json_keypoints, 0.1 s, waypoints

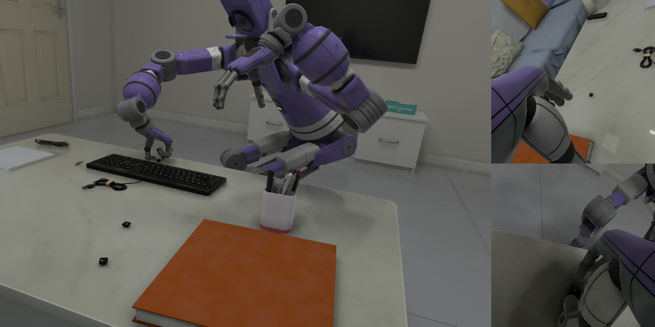R 514 -43 453, 0 0 -100, -96 -27 0, 11, tips 18 28 106, 17 66 108, 6 43 74, -10 40 66. L 420 402 744, 0 0 -100, -100 0 0, 96, tips 15 12 123, 21 -106 124, 4 -106 125, -13 -107 122. Camera 801 1211 890, -43 -85 -32, -90 43 8
{"right": {"points": [513.6, -43.8, 572.8, 528.9, -39.0, 452.8, 498.6, -47.6, 452.7], "thumb": [17.6, 28.1, 106.4], "index": [17.4, 66.1, 108.1], "middle": [6.3, 43.1, 73.7], "ring": [-9.9, 40.2, 66.0]}, "left": {"points": [419.9, 402.4, 863.9, 361.9, 402.4, 743.9, 477.9, 402.4, 743.9], "thumb": [15.0, 12.0, 123.1], "index": [21.1, -105.7, 124.2], "middle": [4.0, -106.2, 125.3], "ring": [-12.5, -106.9, 121.5]}}

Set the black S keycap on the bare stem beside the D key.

{"right": {"points": [513.1, -40.2, 572.8, 524.5, -37.7, 452.7, 501.1, -43.7, 452.8], "thumb": [17.6, 33.1, 106.4], "index": [18.4, 61.1, 108.1], "middle": [6.3, 43.1, 73.6], "ring": [-9.9, 40.3, 65.8]}, "left": {"points": [419.9, 402.4, 863.9, 361.8, 402.4, 743.9, 477.8, 402.3, 743.8]}}
